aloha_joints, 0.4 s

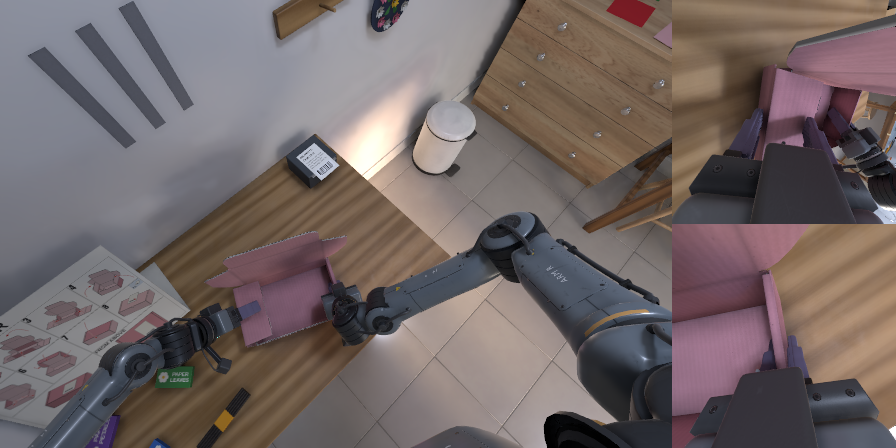R joints 42 25 -114 91 5 -67 110, 359 -80 28, 56 -4 -83, -7 -100 0, 13. L joints 23 52 -67 97 -31 -10 104, 378 160 87, 20 -56 -80, -5 -82 56, 58. Torso joints 580. Base. Camera 212 -21 927, 34 -14 -93, -38 -93 0
[0.405, 0.903, -1.171, 1.689, -0.541, -0.169, 1.823, 0.62, 0.726, 0.438, -1.995, 1.595, 0.094, -1.171, 1.923, 0.14, 0.580, 0.000, 0.000, 0.000]

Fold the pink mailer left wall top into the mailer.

[0.413, 0.864, -1.236, 1.798, -0.459, -0.519, 1.808, 0.48, 0.738, 0.422, -2.031, 1.579, 0.130, -1.177, 1.926, 0.04, 0.580, 0.000, 0.000, 0.000]
